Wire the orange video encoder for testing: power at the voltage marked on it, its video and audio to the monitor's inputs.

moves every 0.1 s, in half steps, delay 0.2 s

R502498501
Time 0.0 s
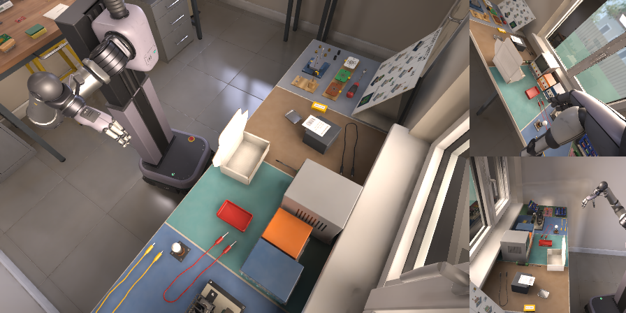C560 R406656361500600500594500467081t513490603i518589604m503590605r489590602e339667390

hold
R510498506501498498500
R523498509504496493500
R539498515509492487500
R555496522516490480500
R569494531523488474500
R583490538529486468500e508494492
R594484548536484463500e508492492
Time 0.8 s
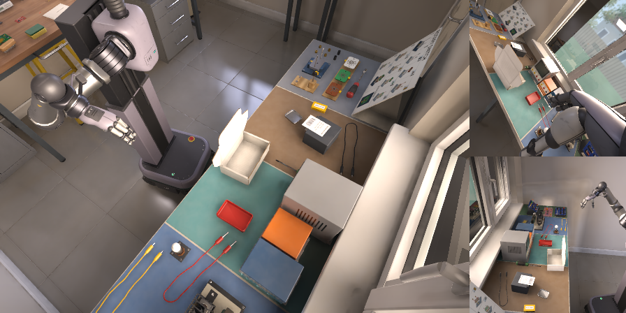C560 R413656364508600506595495471081t513490603i518589604m503590605r489590602e341667389

R603476553546484458500
R607468559557488454500
R611458560566490451500
R610448556579496450500
R608440546591502450500
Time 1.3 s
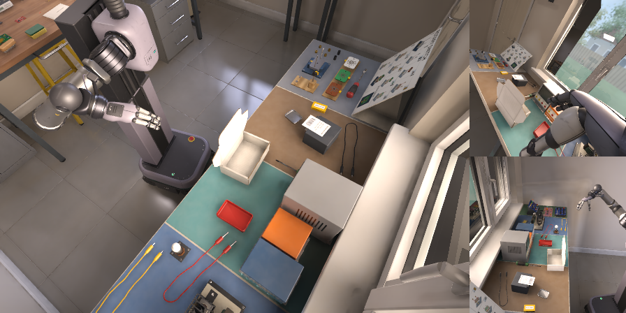C560 R432652375531588536594477476081t513490603i518589604m503590605r489590602e344665386

R605434528602508453500e523490484
R602434504612516459500
R599442476621524465500
R597454450629532471500
R596470430635538480500
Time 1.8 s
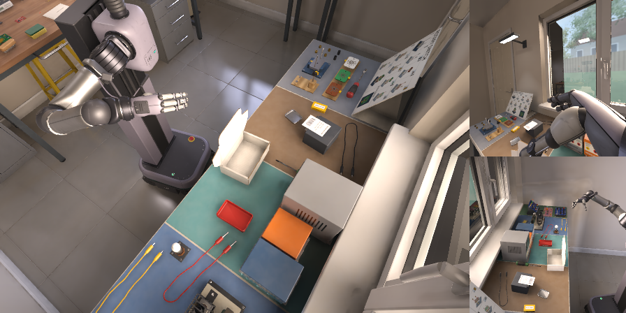C560 R452639383552542575585469458081t513490603i518589604m503590605r489590602e348664383

R596488420639542489500
R596510420643542497500
R594536428645544504500
R590568439643548515500
R580604454636552529500
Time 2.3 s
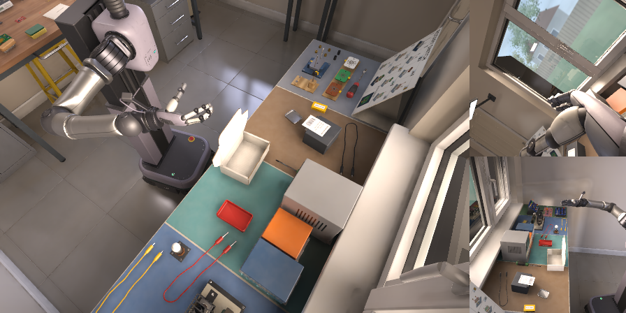C560 R472631370571465561569516429081t513490603i518589604m503590605r489590602e356661379

R566634468621556543500
R549652482598558559500
R535652494568554576500e582446489
R521644501539544594500
R503626505518534609500
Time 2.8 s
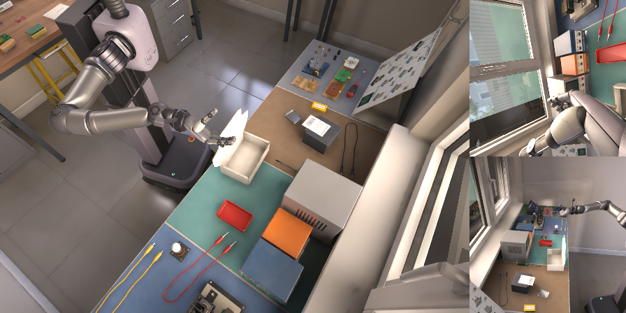C560 R488650358589456490535582456081t513490603i518589604m503590605r489590602e368654375

R484612512507524617500
R468594520504516620500
R451572526504510618500e599428526
R438550523502510613500e594432533
R429526511496516604500e585434539
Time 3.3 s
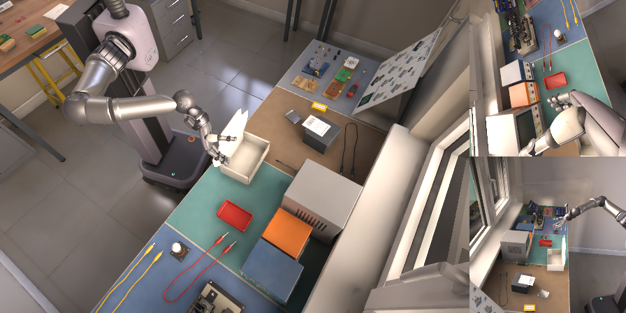C560 R489678358589527464461587469081t513490603i518589604m503590605r489590602e387641375

R423504496487522593500e578444541
R425482479481528583500e569452541
R429466472475530570500e559460539
R437454470473530558500e550466537
R447450476474528547500e541472533
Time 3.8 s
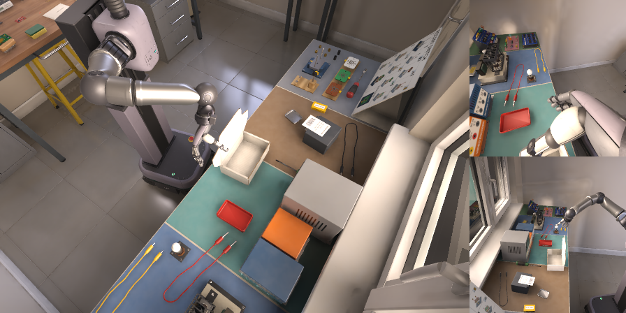C560 R474686358546575454411539474081t513490603i518589604m503590605r489590602e404629383

R458452481478522536500e531478527
R469462489484518527500e524484521
R480472494488512517500
hold
hold
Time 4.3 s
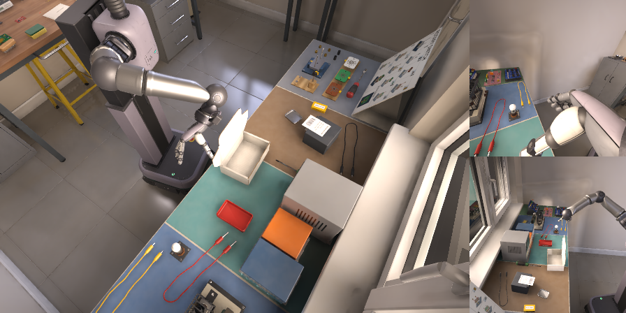C560 R463677352510576435401503488081t513490603i518589604m503590605r489590602e412622390

hold
R498498500
hold
R499498502
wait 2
R499496504
